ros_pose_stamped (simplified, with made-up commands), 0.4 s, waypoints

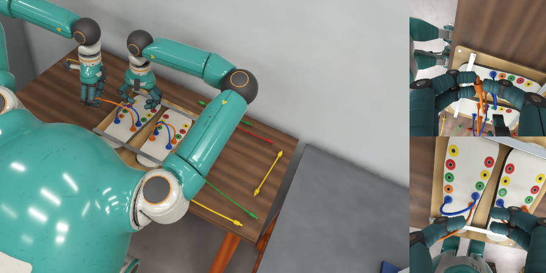R 413 27 910, 0 -1 -100, 32 -95 1, 32, tips 0 -25 129, 12 23 130, -12 24 130. L 339 137 924, -7 -9 -99, 97 24 -9, 6, tips 0 14 130, 12 -9 130, -12 -9 130. Base. Camera -280 -398 1752, 62 17 -76, 43 -89 15
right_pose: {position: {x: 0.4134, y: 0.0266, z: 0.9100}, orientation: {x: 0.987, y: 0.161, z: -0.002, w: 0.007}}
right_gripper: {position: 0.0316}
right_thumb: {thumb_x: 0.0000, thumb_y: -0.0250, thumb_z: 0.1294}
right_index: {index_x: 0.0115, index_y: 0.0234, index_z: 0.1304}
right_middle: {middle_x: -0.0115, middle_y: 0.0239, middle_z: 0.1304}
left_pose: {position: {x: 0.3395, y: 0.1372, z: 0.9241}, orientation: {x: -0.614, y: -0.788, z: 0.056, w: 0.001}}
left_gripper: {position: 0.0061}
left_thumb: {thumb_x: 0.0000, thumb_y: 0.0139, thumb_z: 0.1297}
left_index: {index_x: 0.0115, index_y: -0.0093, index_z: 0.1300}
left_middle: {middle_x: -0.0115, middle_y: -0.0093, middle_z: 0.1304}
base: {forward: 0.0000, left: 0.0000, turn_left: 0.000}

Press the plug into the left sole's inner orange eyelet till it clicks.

right_pose: {position: {x: 0.4327, y: -0.0188, z: 0.9208}, orientation: {x: 0.992, y: 0.128, z: -0.007, w: 0.010}}
right_thumb: {thumb_x: 0.0000, thumb_y: -0.0252, thumb_z: 0.1294}
right_index: {index_x: 0.0115, index_y: 0.0237, index_z: 0.1302}
right_middle: {middle_x: -0.0115, middle_y: 0.0241, middle_z: 0.1303}
left_pose: {position: {x: 0.3962, y: 0.1539, z: 0.9139}, orientation: {x: -0.797, y: -0.604, z: 0.004, w: 0.000}}
left_gripper: {position: 0.0000}
left_thumb: {thumb_x: 0.0000, thumb_y: 0.0075, thumb_z: 0.1260}
left_index: {index_x: 0.0115, index_y: -0.0046, index_z: 0.1275}
left_middle: {middle_x: -0.0115, middle_y: -0.0045, middle_z: 0.1278}
base: {forward: -0.0001, left: -0.0001, turn_left: 0.000}
